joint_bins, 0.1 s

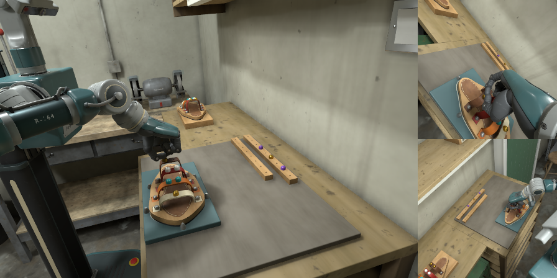R joints 122 80 -115 130 86 -55 17, 436 -200 102, 2 0 -100, 82 57 1, 0, tips 17 41 104, 22 50 106, 7 44 72, -10 40 64, -21 39 58. Torso joints 613. Base. Camera 559 -780 415, -1 91 -41, 100 -2 -8

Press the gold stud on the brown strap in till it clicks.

126 128 127 128 126 129 128 0 129 129 127 128 127 127 128 128 127 128 128 127 128 129 127 128 128 128 128
